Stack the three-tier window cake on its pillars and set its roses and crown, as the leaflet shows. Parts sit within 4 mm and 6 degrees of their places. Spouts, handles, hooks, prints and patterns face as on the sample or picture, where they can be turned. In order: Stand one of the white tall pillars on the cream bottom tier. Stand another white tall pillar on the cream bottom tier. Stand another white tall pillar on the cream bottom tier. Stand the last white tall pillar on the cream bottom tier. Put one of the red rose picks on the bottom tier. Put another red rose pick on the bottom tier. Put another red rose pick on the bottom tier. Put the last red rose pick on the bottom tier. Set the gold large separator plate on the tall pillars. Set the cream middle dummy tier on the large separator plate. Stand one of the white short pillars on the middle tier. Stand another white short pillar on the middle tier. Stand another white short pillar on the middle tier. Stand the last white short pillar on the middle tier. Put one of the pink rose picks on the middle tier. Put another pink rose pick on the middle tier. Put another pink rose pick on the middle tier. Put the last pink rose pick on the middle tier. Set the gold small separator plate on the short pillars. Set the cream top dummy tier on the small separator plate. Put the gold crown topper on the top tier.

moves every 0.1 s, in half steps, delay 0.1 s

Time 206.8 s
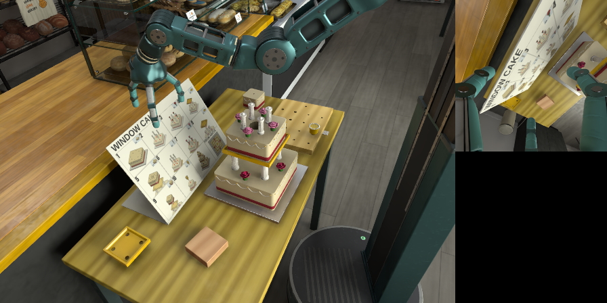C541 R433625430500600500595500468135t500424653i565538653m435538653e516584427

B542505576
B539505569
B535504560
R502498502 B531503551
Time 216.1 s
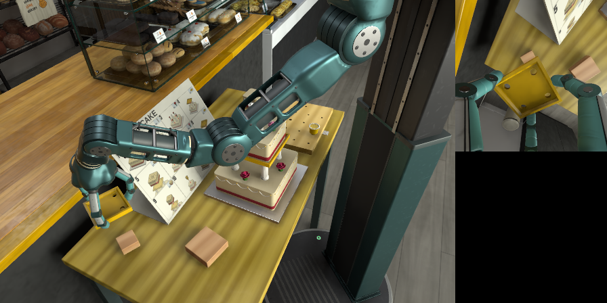C541 R417645378499600499589500454093t500437653i540523652m452528652e490615391

R500398492502528498500
R498404488502528498500
R498422480500524500500
R499438478500518500500
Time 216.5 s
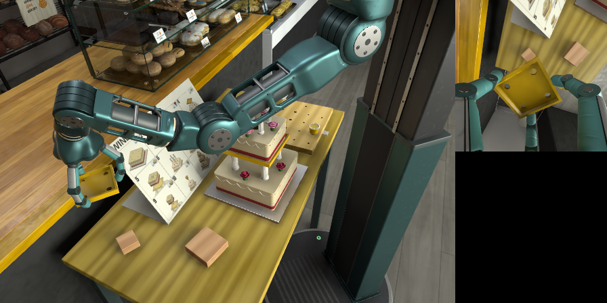C541 R417626376500600500578500437093t500437653i540523652m452528652e484600386

R500460482500512500500
R498474488500506500500
hold
hold
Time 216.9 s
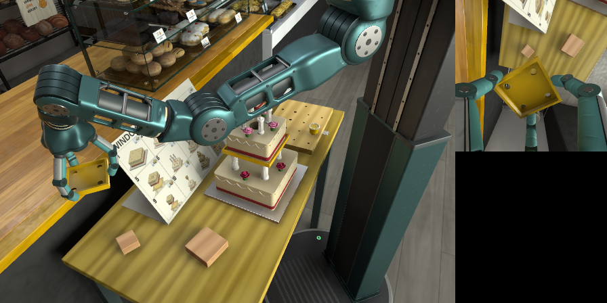C541 R417620373500600500574500433093t500437653i540523652m452528652e483594384

hold
hold
hold
B495500498
B486500493
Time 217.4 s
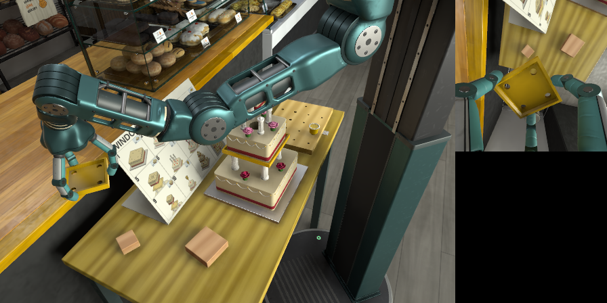C541 R417620373500600500574500433093t500437653i540523652m452528652e483594384

R504496502500502500500 B475500488
B466500484
B457501481
B448501477
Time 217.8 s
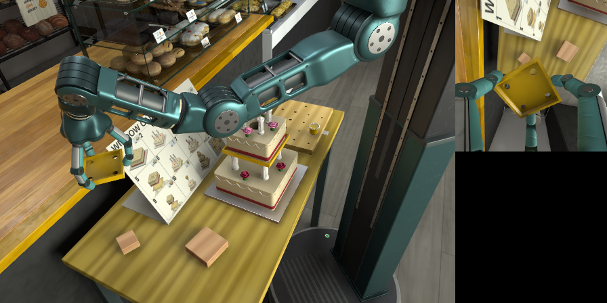C541 R427620385500600500570500429093t500437653i540523652m452528652e494594392

R502498502 B441501474
B437501471
B433502467
B430502466
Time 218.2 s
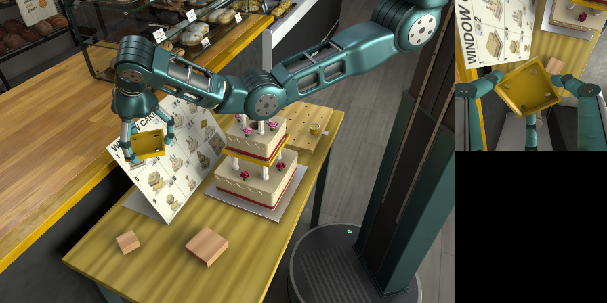C541 R450620404500600500564500423093t500437653i540523652m452528652e517594406

B428502466
B429502466
B432502467
B435502469
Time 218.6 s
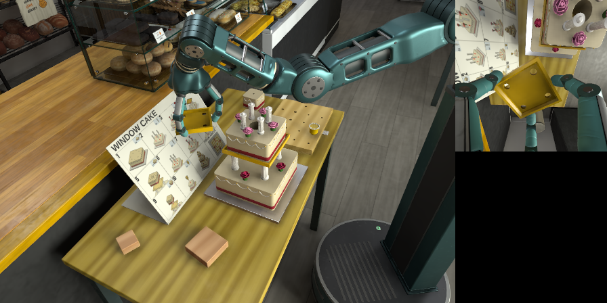C541 R478619424500600500556500417093t500437653i540523652m452528652e544594419

B440502472
B446502475
B454501479
B463501483
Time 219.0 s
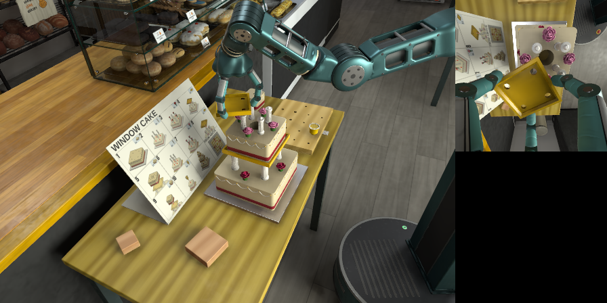C541 R503619439500600500549500413093t500437653i540523652m452528652e567594428

R495502497 B472501487
B482500492
Ri486493498m520487498 B492500497
Rm520487498
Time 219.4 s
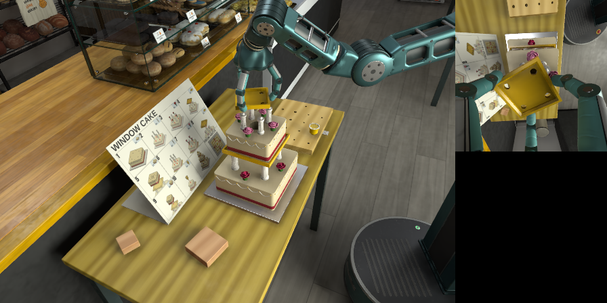C541 R510619442500600500547500412093t500437653i540523652m452528652e575594430

Rm520487498
Ri486493497m520487497
Rm520487497
Ri486493497m520487497
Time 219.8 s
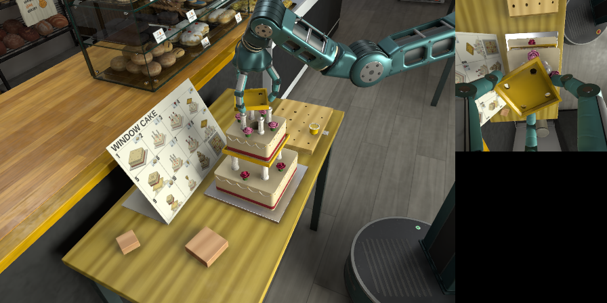C541 R509620442500600500547500412093t500437653i540523652m452528653e575594430

R502498499i486493497m520487497
Ri486493497m520487497
Ri486493497m520487497
Ri486493497m519487497
